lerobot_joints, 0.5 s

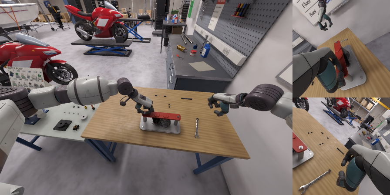R joints 75 81 -70 123 60 -52 34, 594 -365 179, 0 -1 -100, 96 26 0, 8, tips 24 38 133, 26 78 135, 9 54 93. L joints 84 51 -85 114 87 -50 -25, 569 69 113, 1 1 -100, -13 99 1, 0, tips 24 -43 134, 27 -70 136, 9 -56 80. Torso joints 531. Base. Camera 157 10 670, 71 9 -70, 12 -99 0
{"right_j1.pos": 74.7, "right_j2.pos": 80.5, "right_j3.pos": -70.4, "right_j4.pos": 122.6, "right_j5.pos": 59.9, "right_j6.pos": -52.0, "right_j7.pos": 34.3, "right_grip.pos": 7, "right_thumb_x.pos": 23.7, "right_thumb_y.pos": 37.6, "right_thumb_z.pos": 133.2, "right_index_x.pos": 26.1, "right_index_y.pos": 78.3, "right_index_z.pos": 135.3, "right_middle_x.pos": 8.7, "right_middle_y.pos": 54.3, "right_middle_z.pos": 92.7, "left_j1.pos": 84.1, "left_j2.pos": 50.9, "left_j3.pos": -85.3, "left_j4.pos": 113.7, "left_j5.pos": 87.3, "left_j6.pos": -50.5, "left_j7.pos": -25.4, "left_grip.pos": 0, "left_thumb_x.pos": 24.0, "left_thumb_y.pos": -42.5, "left_thumb_z.pos": 133.7, "left_index_x.pos": 27.1, "left_index_y.pos": -70.0, "left_index_z.pos": 135.9, "left_middle_x.pos": 8.9, "left_middle_y.pos": -55.7, "left_middle_z.pos": 80.2, "t1.pos": 530.6, "forward.pos": 0.0, "left.pos": 0.0, "turn_left.pos": 0.0}

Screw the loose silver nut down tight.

{"right_j1.pos": 74.7, "right_j2.pos": 80.6, "right_j3.pos": -70.4, "right_j4.pos": 122.6, "right_j5.pos": 59.9, "right_j6.pos": -51.9, "right_j7.pos": 34.3, "right_grip.pos": 7, "right_thumb_x.pos": 23.8, "right_thumb_y.pos": 37.5, "right_thumb_z.pos": 133.2, "right_index_x.pos": 25.8, "right_index_y.pos": 78.6, "right_index_z.pos": 135.3, "right_middle_x.pos": 8.7, "right_middle_y.pos": 54.4, "right_middle_z.pos": 92.2, "left_j1.pos": 85.1, "left_j2.pos": 39.6, "left_j3.pos": -82.9, "left_j4.pos": 98.6, "left_j5.pos": 110.1, "left_j6.pos": -79.6, "left_j7.pos": -81.8, "left_grip.pos": 0, "left_thumb_x.pos": 25.1, "left_thumb_y.pos": -51.2, "left_thumb_z.pos": 129.5, "left_index_x.pos": 29.1, "left_index_y.pos": -60.9, "left_index_z.pos": 130.9, "left_middle_x.pos": 8.9, "left_middle_y.pos": -55.7, "left_middle_z.pos": 80.0, "t1.pos": 530.6, "forward.pos": -0.1, "left.pos": 0.0, "turn_left.pos": 0.0}
